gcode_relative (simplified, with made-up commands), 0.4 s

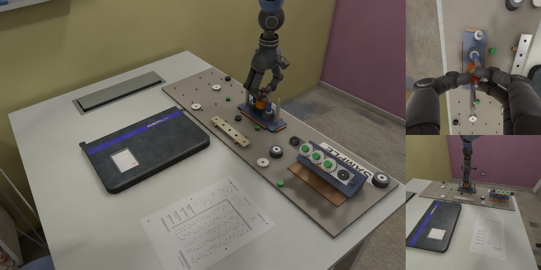R 682 -751 108, -3 3 -100, -76 65 4, 2, tips 0 -14 158, 15 10 160, -15 11 160. Base. Camera -230 -836 705, 72 25 -65, 27 -96 -7

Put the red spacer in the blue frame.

G91 G1 X-0.4 Y0.4 Z-7.4 A0.0 B0.0 C0.0 S0.0
